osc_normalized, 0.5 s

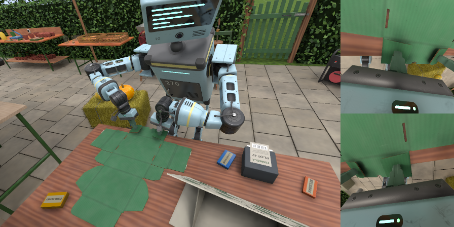R 415 -181 25, -2 25 -97, 5 -97 -25, 0. L 407 -17 24, 0 -26 -97, 5 -96 26, 0. Base. Camera 941 347 657, -70 -37 -62, -41 91 -9

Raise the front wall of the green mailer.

[0.049, -0.390, 0.444, -0.325, -0.022, 0.000, 1.00, 0.008, 0.387, 0.444, 0.324, 0.013, 0.002, 1.00, 0.000, 0.000, 0.000]
